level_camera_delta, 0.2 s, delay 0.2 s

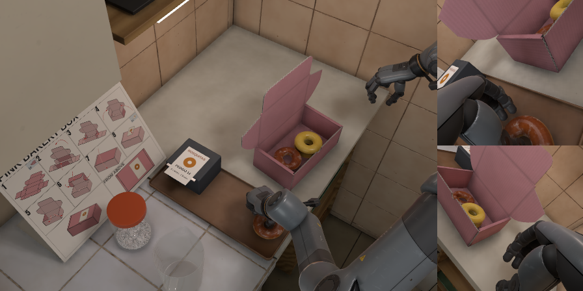R 488 945 942, -1 100 -1, -94 -1 35, 28, tips 17 24 124, 25 69 124, 6 68 125, -13 40 67. L 130 1075 628, 2 100 -1, 43 -1 -90, 38, tips 17 -19 124, 26 -74 125, 6 -74 125, -13 -40 66. Base. Camera 1995, 0 78 63, 100 -1 0

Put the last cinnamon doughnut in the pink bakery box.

R500500500500500500499t500500499i500500500m500499499r500500500 L501508499500500500498t500499500i500500500r500500501 B500500500
